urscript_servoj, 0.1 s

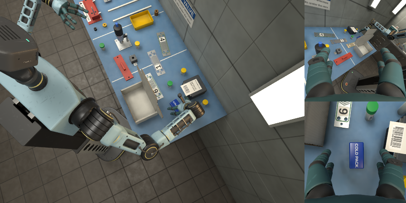R joints 7 40 3 77 63 -87 4, 443 -395 85, 11 41 -91, 96 -26 0, 112, tips 19 -64 131, 19 64 131, -19 64 131, -19 -64 131. L joints -4 42 27 113 111 -94 60, 400 272 369, 21 -88 -42, -81 -40 43, 112, tips 19 66 131, 19 -66 131, -19 -66 131, -19 66 131. Torso joints 892. Base. Camera 117 -453 1180, 21 17 -96, 64 -77 0
servoj([0.1138, 0.6894, 0.0584, 1.3488, 1.1076, -1.5149, 0.0634]) # right
rq_move(0) # right
set_thumb([0.019, -0.064, 0.131]) # right
set_index([0.019, 0.064, 0.131]) # right
set_middle([-0.019, 0.064, 0.131]) # right
set_ring([-0.019, -0.064, 0.131]) # right
servoj([-0.0777, 0.7381, 0.4750, 1.9686, 1.9344, -1.6426, 1.0472]) # left
rq_move(0) # left
set_thumb([0.019, 0.066, 0.131]) # left
set_index([0.019, -0.066, 0.131]) # left
set_middle([-0.019, -0.066, 0.131]) # left
set_ring([-0.019, 0.066, 0.131]) # left
set_torso([0.892])
set_base([0.000, 0.000, 0.0000])

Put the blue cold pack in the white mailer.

servoj([0.1254, 0.6500, 0.0219, 1.3020, 1.0776, -1.4631, 0.0461]) # right
rq_move(48) # right
set_thumb([0.019, -0.053, 0.131]) # right
set_index([0.019, 0.054, 0.131]) # right
set_middle([-0.019, 0.054, 0.131]) # right
set_ring([-0.019, -0.054, 0.131]) # right
set_base([0.000, 0.000, 0.0002])
